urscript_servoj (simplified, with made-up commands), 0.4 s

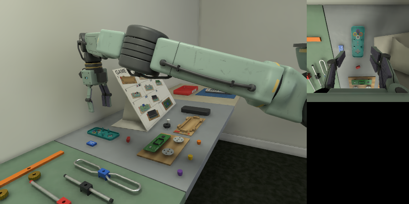R joints -20 108 100 49 70 95 -28, 893 -49 130, 0 0 -100, 0 -100 0, 70. Torso joints 616. Base. Camera 328 425 342, 52 -81 -28, -85 -53 -4
servoj([-0.3563, 1.8768, 1.7428, 0.8547, 1.2272, 1.6500, -0.4813])
rq_move(107)
set_torso([0.616])
set_base([0.000, 0.000, 0.0000])

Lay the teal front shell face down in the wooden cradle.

servoj([-0.3664, 1.8539, 1.7509, 0.8822, 1.2383, 1.6185, -0.4912])
set_base([0.000, 0.000, 0.0001])
